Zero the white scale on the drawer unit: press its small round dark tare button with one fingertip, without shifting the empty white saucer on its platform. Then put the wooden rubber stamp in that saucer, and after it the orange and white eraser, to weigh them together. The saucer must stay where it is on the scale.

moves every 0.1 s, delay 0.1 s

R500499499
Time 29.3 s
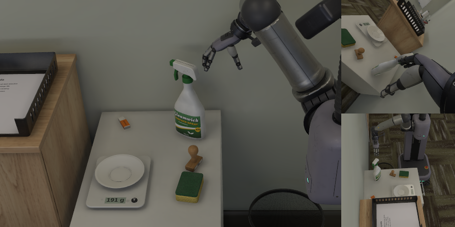C535 R517717612500600500400500506080t513490603i518589604m503590605r489590602e536642548

Rt506503501i500503499m500501500
Rt531522501i501508497m500508499r500503499
Rt549548489i503521488m500521494r499511496
Rt543570472i504527481m500528489r497524487
Rt510576460i504523481m500525486r496526483
Rt489554469i502514486m500519486
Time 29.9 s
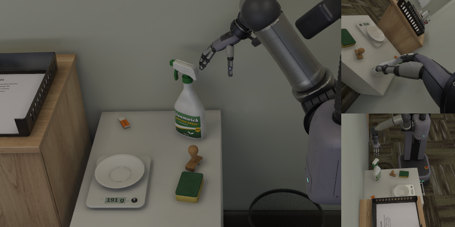C535 R517717612500600500400500506065t561531595i520608594m503609600r488602598e536642548

Ri501503497m501508493r499507493
Ri499499501m500501499
Rt494496504i494478517m500477514r500491508
Rt492483509i492450524m500439513r502456517
Rt484471509i494433517m501418483r505424498
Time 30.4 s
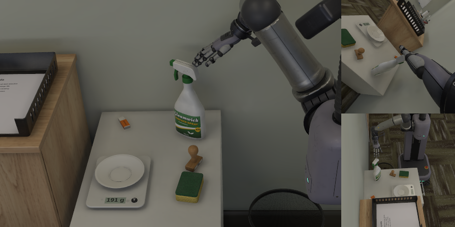C535 R517717612500600500400500506021t550584566i520614589m503620593r486617586e536642548

Rt475463501i497446506m502438464r506428465
Rt477470496m501471465r503459456
Rt483479494i500492499
Rt492490496i501494498m500498494
Rt496496498m500499495r500500496
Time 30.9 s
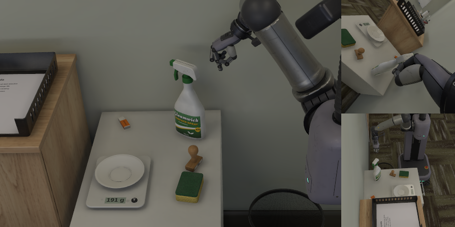C535 R517717612500600500400500506000t522542571i514546606m505538567r492534559e536642548

R500492499t499498498
R500481498500498500500t499499499i500501500
R493475487500495502500t499500499i500501500
R485477471499490503500
R476487456498486504500
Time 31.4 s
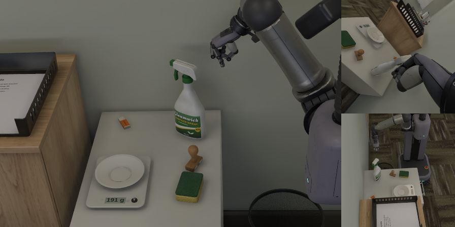C535 R517713612500600500400500504000t518536568i515538604m505537563r492534555e537641546

R471500446498484504500i500501501
R468510443498484505500
R468517442498484505500
R467520443498484505500i499502501
R465521444498484505500
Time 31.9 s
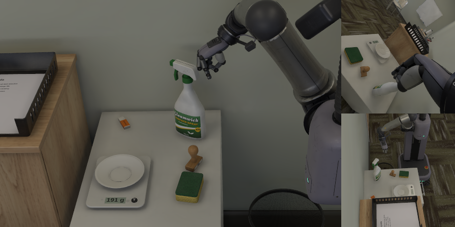C535 R505713591494600497402493483000t518537568i515539604m505537562r492534555e537640533

R462521446498484505500
R460522448498484504500e497504490
R457522451498484504500e497503498
R454521454498484505500e497501508
R451521457498484505500e491504513
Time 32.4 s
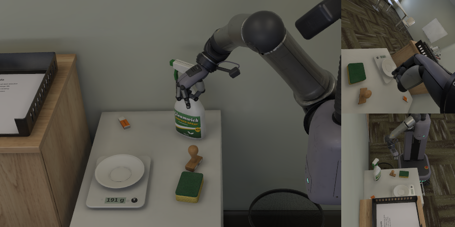C535 R489722570489599493408487462000t518537568i514540604m505537562r492534555e535643526

R448520459498484506500
R446521462498485505500
R445521463498485505500
R445521465498485505500
R447520467498485505500
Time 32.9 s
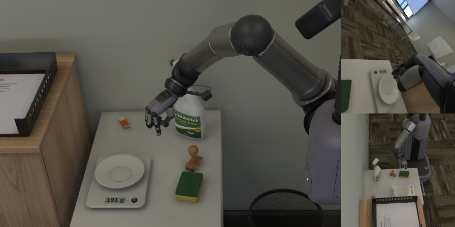C535 R468731553485598487420480443000t518537568i514540604m505537562r492534555e528647530

R454517471498487505500
R464513477498490504500
R476508485499494503500
R488504492
hold
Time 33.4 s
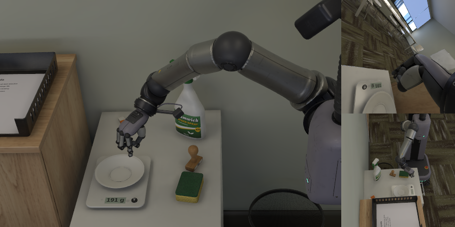C535 R451737543483597482432475431000t518537568i514540604m505537562r492534555e518658533

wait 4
R501499499
R501498499
hold
hold
R501499499
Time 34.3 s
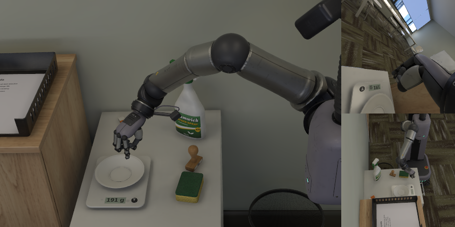C535 R448738541482597482433474430000t518537568i514540604m505537562r492534555e518658533

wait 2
R501500499
R501504499e500506501
R501512499e500514501
R500522499e499523501
R500529500e498529501
R500533500e497532501
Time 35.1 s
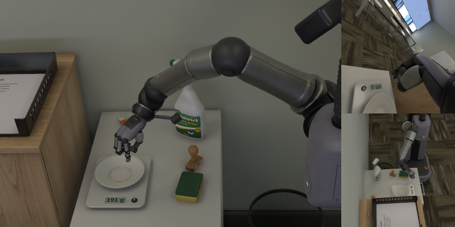C535 R449742541482597482433474430000t518537568i514540604m505537562r492534555e518662533

R501532500e498531501
R501528499e499529501
R501527499e500528500
R501524499e501527500
R500519499e502524499
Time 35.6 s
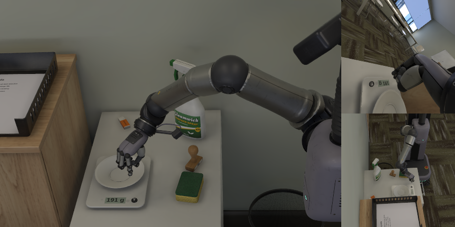C535 R449753541482597481433474430000t518537568i514540604m505537562r492534555e517674533

hold
hold
R501500499
hold
hold
hold
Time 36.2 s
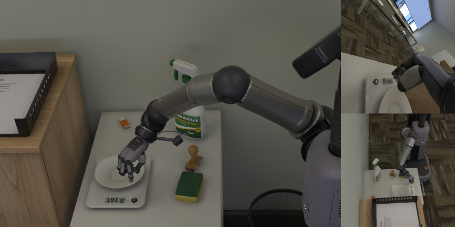C535 R449759541482597482433474430000t518537568i514540604m505537562r492534555e518680532

R501511499
R501523498
R501535497
R502540497
R502536498
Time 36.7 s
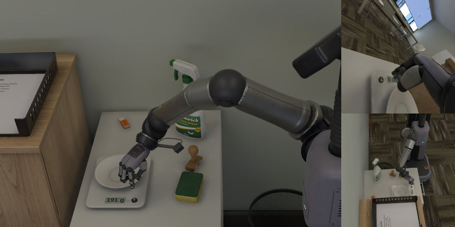C535 R449767541482597482433474430000t518537568i514540604m505537562r492534555e516683533

R501528499
R501520499
R501514499
R501509499
hold
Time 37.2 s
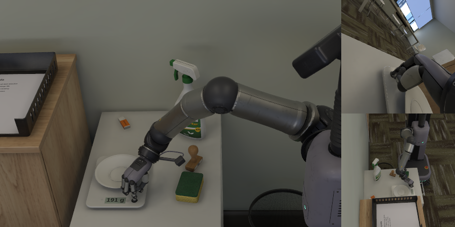C535 R449777541482597481433474430000t518537568i515540604m505537562r492534555e512689535

hold
hold
R502492500
R505481503
R516470513501502499500
R529464525501504499500
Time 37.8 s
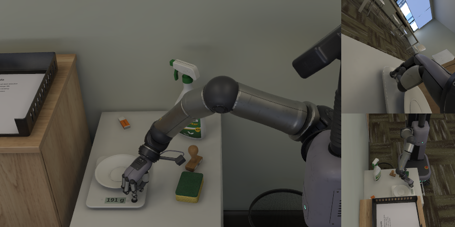C535 R449775541482597481433474430000t518537568i514540605m505537562r492534555e513688535

R540467535501505499500
R546472540501505499500
R549477542501505498500
R550480543501505498500
R551482544501505498500
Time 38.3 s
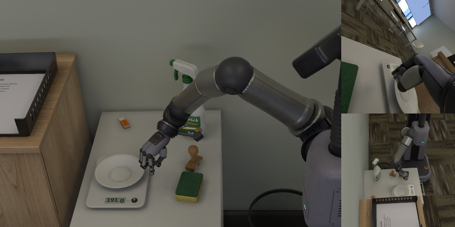C535 R462764553482597484429476434000t518537568i514540605m505537562r492534555e521676538

R551483544501505498500
R550483543501506498500
R547484540501505499500
R539487533501504499500
R529490525501503499500
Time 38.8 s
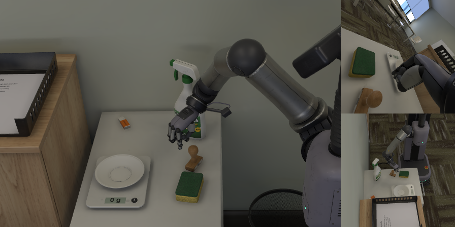C535 R485756573483598487423478440000t518537568i514540605m505537562r492534555e529669545

R517494515
R509496507
hold
R501499500
hold
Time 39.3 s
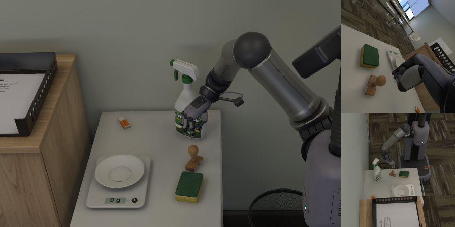C535 R492754579483598488421479442000t518537568i514540605m505537562r492534555e531667548

hold
hold
hold
R499500499
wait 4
Rt500500502i500503501
Rt499499515i499515504m500501510
Rt497484532i501530504m499508527
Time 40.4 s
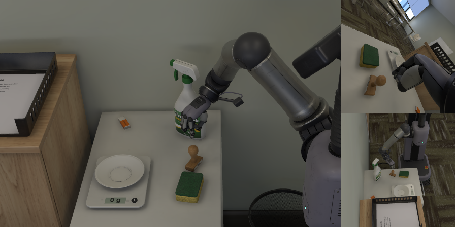C535 R492754579483598488421479442000t518537568i514540605m505537562r492534555e531667548

Rt496464534i503540501m500532540
Rt496456521i504535497m500550532
Ri505523496m501539516
Rt499483499m501525502
Rt500493498m501511499
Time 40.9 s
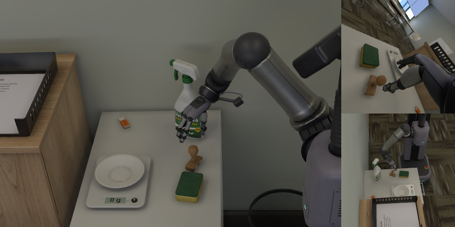C535 R492754579483598488421479442072t513497605i518584606m504579606r492534555e531667548

hold
R500501499t500508501i500495501m500495500
R500510499t500516501i500488501m500488500
R500520499t500515501i500487501m500488500
R500530500t500511500i500490500m500489500
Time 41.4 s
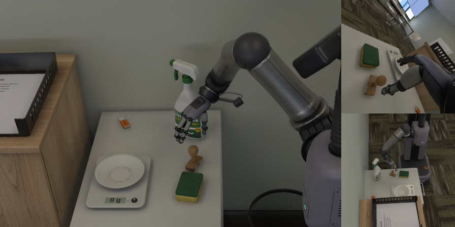C535 R492755579483598488421479442072t513498604i520583606m505583605r492534555e531667548

R500533500i500492500m500495500
R500528499i500497500m500495500
R501520499i500497500m500496500
R501511499t500505500i500501500m500498500
Rt500512499i500497499m500496499r500500498
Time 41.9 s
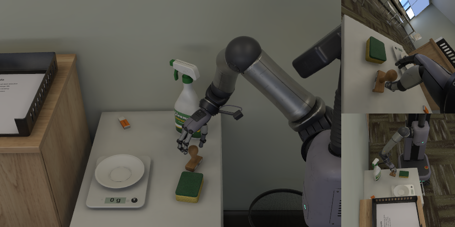C535 R492766579483598488421479442050t513508604i520571606m505572605r492534555e527673554

Rt500503500i500500499m500498500r500499500
Rt500496500i500499500m500499500r500500501
Rr500500501
Rt500499500i500499500m500499500
Rt500505500i500495500m500495500
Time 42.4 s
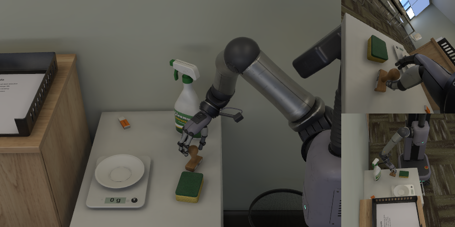C535 R492768579483598488421479442046t513511604i520570605m505569605r492534555e526674554

Rt500505500
Rt500505500i500495500m500495500
Rt500504500i500495500m500495500
Rt500504500i500495500m500495500
Rt500504500i500495500m500495500
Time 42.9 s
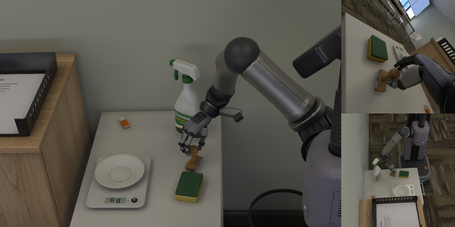C535 R492768579483598488421479442033t513517604i520563605m505562605r492534555e526674554

Rt500504500i500495500m500495500
Rt500504500i500495500m500495500
Rt499499500i500495500m501500500
Rt500501500i500499500m500499500
Rt500509498i500497499m500496498r500500499
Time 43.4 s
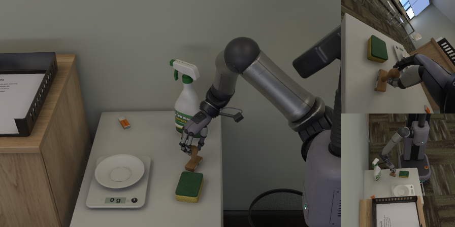C535 R492767579483598488421479442027t513518605i520557606m505558606r492534555e526674554

Rt501516496i499495498m499493497r500500497
R500493499t501514497m500494498
R499482499i499494499m500493498
R491471496501501500500r500500498
R478465491503501499500t501513497r500500498
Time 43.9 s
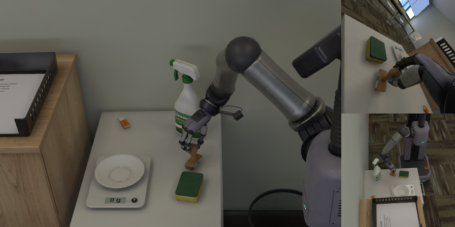C535 R492765579483598488421479442024t513520604i520557605m505557605r492534553e527673554

R463467486505502498500r500500498
R449474483506502498500t501514497r500500498
R441482484506502498500i499493498r500500498
R436487487505501497500t501516496m500492497r500501498
R434490489504501497500t501517495i499492497m500491496r500501498
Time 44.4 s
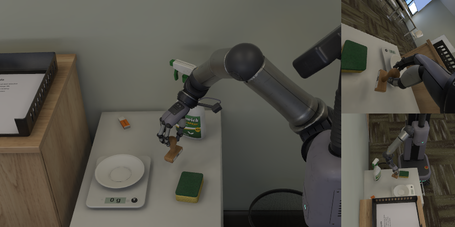C535 R474754575486599495419486442024t513520605i520557605m505557605r492534549e526670541

R434491490504500497500m500491497
R435493491503500498500i499492498r500501499
R438495491503500498500r500501499
R448500493503500498500
R461507494
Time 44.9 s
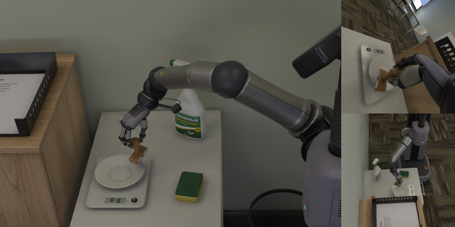C535 R448751571491600500419493442024t513521604i520557605m505557605r492536547e518680538

R477509497
R489507498
R496502499
hold
hold
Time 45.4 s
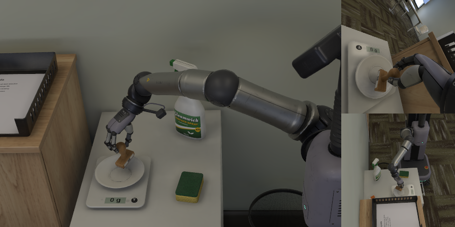C535 R440754570492600501419494442024t513521604i520557605m505557605r492536547e513687540

hold
hold
hold
R502498500
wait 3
R501500499
R501508499
R501516499
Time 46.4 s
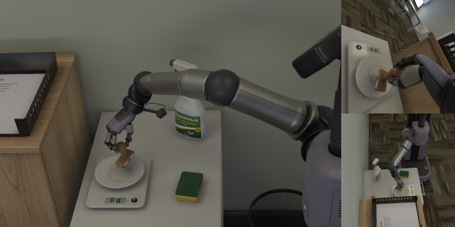C535 R440754571492600501419494442024t513521604i520557605m505557605r492536547e513687540

R501519499
R500516499
R500509499
hold
hold
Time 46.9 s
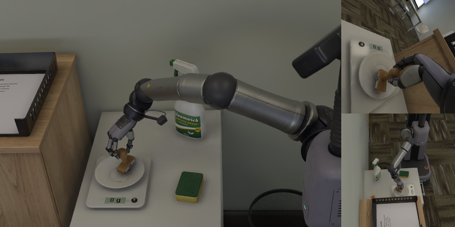C535 R440760571492600501419494442024t513521604i520557605m505557605r492536547e512690541

hold
hold
Rt501509498i500496499m500495498
Rt500501500i500499500m500499500
Rt500499500i500502500m500502500
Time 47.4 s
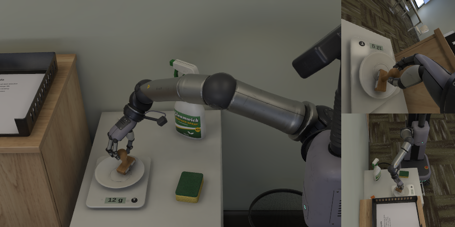C535 R440760571492600501419494442024t513520604i520557605m506557605r492536547e512690541

Rt500498500i500503500m500503500
Rt500497500i500504500m500504500
Rt500492500i500508500m500508500r500499502
Rt500491500i500510500m500509500r500499504
Rr500499504
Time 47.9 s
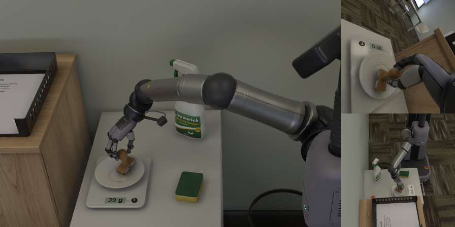C535 R440760571492600501419494442034t513516605i520562606m506563606r492536547e512690541

Rr500499505
Rr500499504
Rr500499504
hold
R501493500
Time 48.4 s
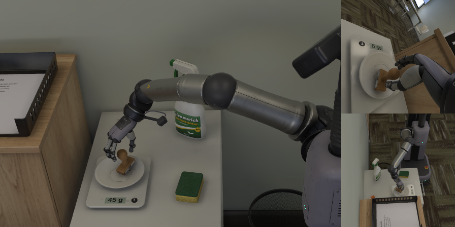C535 R440760571492600501419494442048t513509605i520569605m506569606r492534554e512690541

R501482500
R500471506502502500500
R500465517506504501500
R498472532510507503500
R497489546513509504500
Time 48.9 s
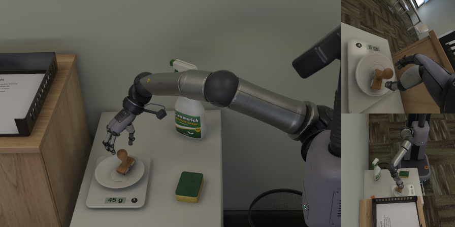C535 R440755572492600502418495443048t513509605i520569605m506569606r492534555e513687540

R496505556515511505500
R496516560516512506500
R497521561517513506500
R497523560517512506500
R497523561517512506500
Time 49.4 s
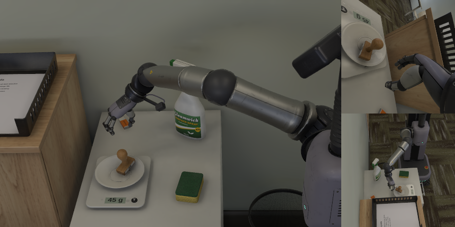C535 R438753593487597522411499454048t513509605i520569605m506569606r492534555e512691546

R496523561517512506500
R496523559517512505500
R496523557517512505500
R497520551515511505500
R498515540512509504500
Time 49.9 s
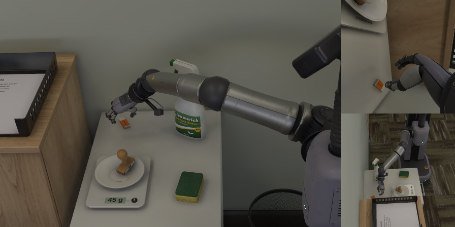C535 R436764621487586549404501471048t513509605i520569605m506569606r492534555e510702555

R499510527508506503500
hold
hold
R500499501
hold
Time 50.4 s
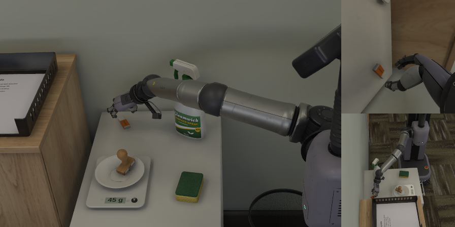C535 R435768632488580559402500480048t513509605i520569605m506569606r492534555e510710560

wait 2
Rt500498500i499503500m499496498
Rt500492501i497509501m499484491
Rt499486500i495515500m499473477
Rt500484498i495516498m500473467
Rt500488498i495510498m501484468
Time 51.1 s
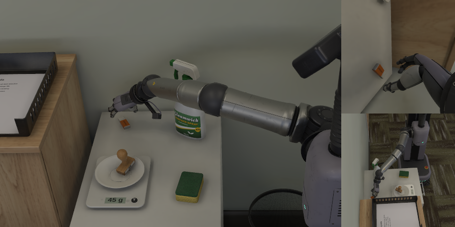C535 R435769633488580559402500480053t513499605i517582606m504547590r492534555e510710560

Rm501494480
hold
Rm500499497
hold
R501503500t500508501i500487501m500500499
R500512500500499500500t500512501i500483501
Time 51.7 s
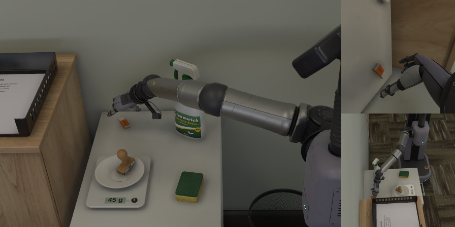C535 R435769633488580559402500480060t513490603i513588604m505536563r492534555e510710560

R500522501t500514501i500485501
R499529501t500512500i500488500
R499528501t500512500i500494500
R500523501t500506500i500495500
R501515500t500504500
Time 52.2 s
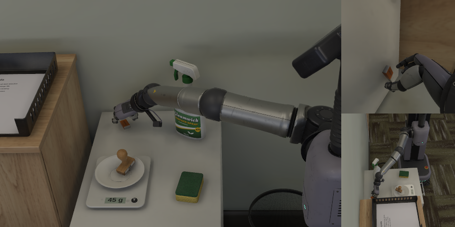C535 R435778633488580559402501479030t513509605i513567605m505537563r492534555e510716563

Rt500503500
Rt500502500i500497500
R500499499500499500500t500507499i500491499m500500498r500500499
Rt500502500i500498500m500500499r500501500
Ri500503500m500500501r500500501
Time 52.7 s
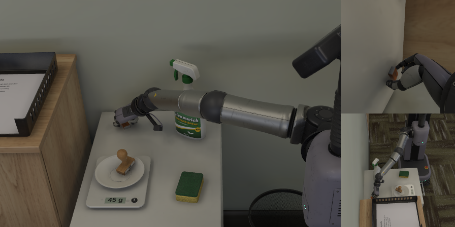C535 R435781633487580559402500478022t513514604i513561605m505537562r492534555e510718564

Rt500502500i500498500m500500501r500500501
Rt500504500i500496500
Rt500505500
Rt500504500i500496500
Rt500504500i500496500
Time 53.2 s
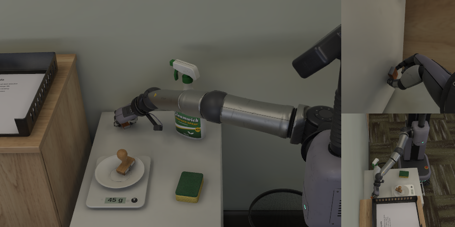C535 R435781633487580559402500478018t513517604i513560605m505536562r492534556e510719564

Rt500504500i500496500
Rt500504500i500496500
Rt500504500i500496500
Rt500504500i500495500
Rt500503499i500497499r500500499
